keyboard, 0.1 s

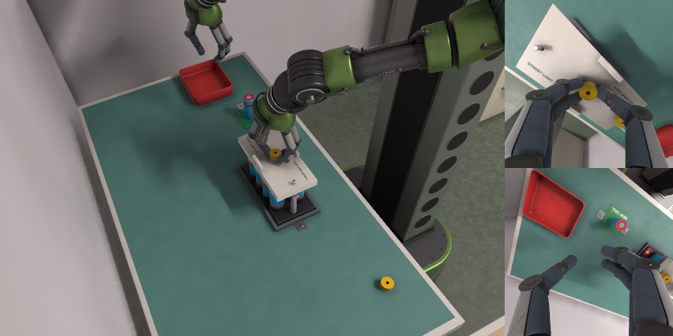R -144 653 932, 0 100 0, 87 0 -49, 35, tips 0 -26 145, 12 26 146, -12 26 146. L 7 725 653, 1 100 -1, -90 1 43, 18, tips 0 19 145, 12 -17 146, -12 -16 146. Base. Camera 1557, -4 76 64, 100 6 0

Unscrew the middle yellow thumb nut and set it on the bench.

L> w1 e10 z4 thumb 0 1 0 index 0 -1 0 middle 0 -2 0
